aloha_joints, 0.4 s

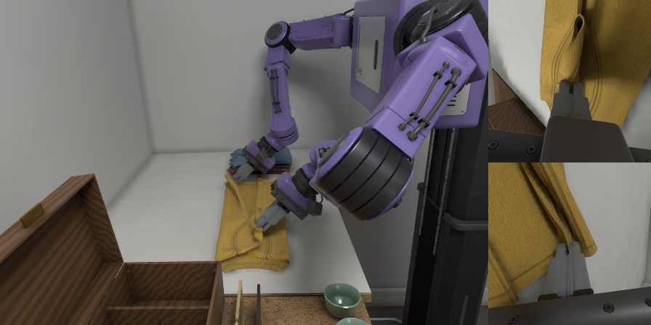R joints 91 42 35 122 -18 74 16, 453 -202 829, 71 -1 -71, 71 0 71, 2. L joints 56 46 68 131 -36 101 164, 374 115 852, 71 -1 -71, -71 1 -71, 3. Torso joints 826. Base. Camera 364 848 1289, 6 -93 -36, -100 -4 -5
[0.975, 0.796, 1.191, 2.283, -0.633, 1.768, 2.860, 0.03, 1.594, 0.736, 0.609, 2.123, -0.318, 1.293, 0.276, 0.03, 0.826, 0.000, 0.000, 0.000]

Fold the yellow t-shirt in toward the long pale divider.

[1.052, 0.818, 1.269, 2.300, -0.493, 1.738, 2.802, 0.04, 1.594, 0.736, 0.609, 2.123, -0.319, 1.294, 0.276, 0.03, 0.826, 0.000, 0.000, 0.000]
